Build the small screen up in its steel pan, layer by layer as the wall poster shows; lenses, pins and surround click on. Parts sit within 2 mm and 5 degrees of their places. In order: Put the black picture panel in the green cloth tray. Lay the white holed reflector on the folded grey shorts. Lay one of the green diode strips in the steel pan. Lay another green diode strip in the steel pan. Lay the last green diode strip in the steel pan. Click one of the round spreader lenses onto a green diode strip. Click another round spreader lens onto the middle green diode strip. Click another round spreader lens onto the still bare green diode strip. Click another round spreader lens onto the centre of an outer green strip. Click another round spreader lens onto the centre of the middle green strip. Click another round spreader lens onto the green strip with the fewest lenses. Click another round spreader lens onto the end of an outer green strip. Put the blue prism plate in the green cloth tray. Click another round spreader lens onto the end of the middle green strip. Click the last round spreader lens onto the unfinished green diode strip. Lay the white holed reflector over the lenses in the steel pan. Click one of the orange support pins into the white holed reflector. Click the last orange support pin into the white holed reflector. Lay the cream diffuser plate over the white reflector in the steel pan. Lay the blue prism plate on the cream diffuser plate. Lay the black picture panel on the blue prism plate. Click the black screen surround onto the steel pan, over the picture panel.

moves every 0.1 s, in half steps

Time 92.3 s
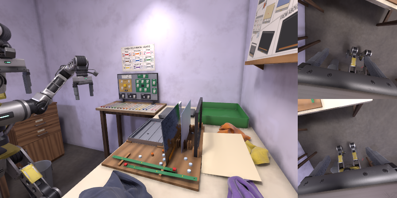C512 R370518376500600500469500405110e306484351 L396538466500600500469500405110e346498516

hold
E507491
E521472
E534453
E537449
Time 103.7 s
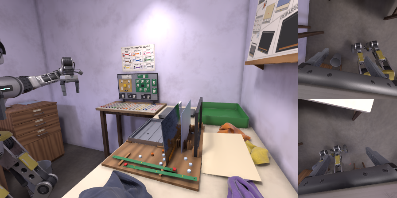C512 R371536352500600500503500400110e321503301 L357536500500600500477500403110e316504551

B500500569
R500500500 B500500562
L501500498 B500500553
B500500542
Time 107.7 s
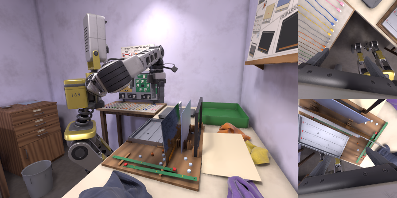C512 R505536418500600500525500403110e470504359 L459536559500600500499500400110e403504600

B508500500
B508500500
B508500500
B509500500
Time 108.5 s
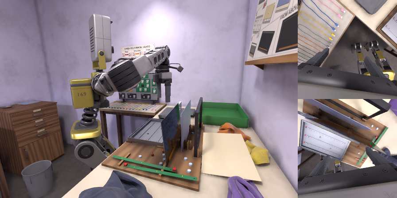C512 R512536421500600500525500403110e477504361 L466536561500600500500500400110e410504602

B511500500
B511500500
B511500500
B511500500
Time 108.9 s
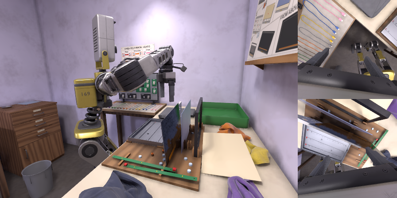C512 R517536422500600500525500403110e481504363 L470536563500600500500500400110e415504604

B511500500
B510500500
B510500500
B510500500
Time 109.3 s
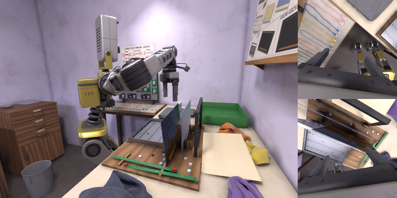C512 R521536424500600500525500403110e486504365 L475536565500600500500500400110e419504606

B509500500
B509500500
B508500500
B507500500
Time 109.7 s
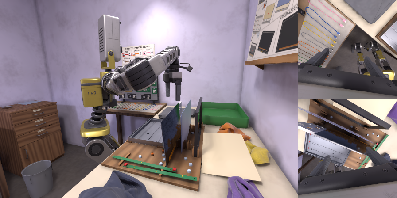C512 R525536425500600500525500403110e489504366 L478536566500600500499500400110e423504607

B506500500
B506500500
B505500500
B504500500
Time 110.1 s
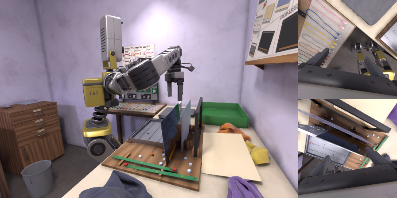C512 R527536426500600500525500403110e492504367 L480536567500600500499500400110e425504608

B503500500
B503500500
hold
hold
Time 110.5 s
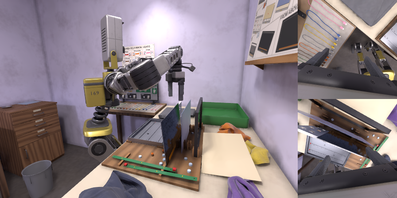C512 R528536426500600500525500403110e493504367 L481536567500600500500500400110e426504608

hold
hold
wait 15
E488508
E464525
